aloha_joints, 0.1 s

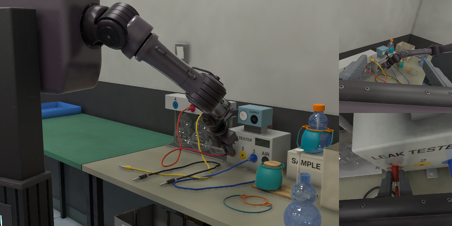R joints 30 45 -46 74 -26 -35 93, 637 -341 58, 61 -8 -79, -34 -93 -17, 12. L joints 30 67 -18 108 -43 47 -109, 490 160 479, 15 -99 -7, -98 -16 13, 110. Torso joints 811. Base. Camera -958 -906 522, 87 45 -18, 46 -89 0
[0.528, 1.168, -0.312, 1.878, -0.747, 0.828, -1.904, 1.00, 0.531, 0.788, -0.801, 1.291, -0.447, -0.607, 1.625, 0.11, 0.811, 0.000, 0.000, 0.000]

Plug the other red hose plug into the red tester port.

[0.519, 1.172, -0.303, 1.883, -0.742, 0.830, -1.901, 1.00, 0.502, 0.808, -0.802, 1.333, -0.402, -0.611, 1.627, 0.28, 0.811, 0.001, 0.000, 0.000]
